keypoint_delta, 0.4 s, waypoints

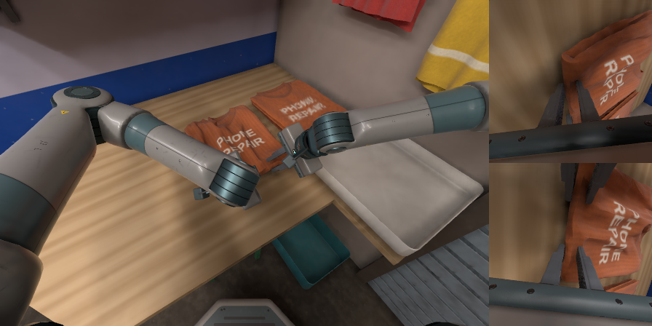R 91 518 428, -35 85 39, -45 -52 73, 24. L 0 518 373, 6 79 61, -45 -52 73, 24. Base. Head 0 50. Camera 1347, 0 77 64, 100 0 0

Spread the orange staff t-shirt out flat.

R505493492503502496503504497 L504485491507509491509504489 B500500500
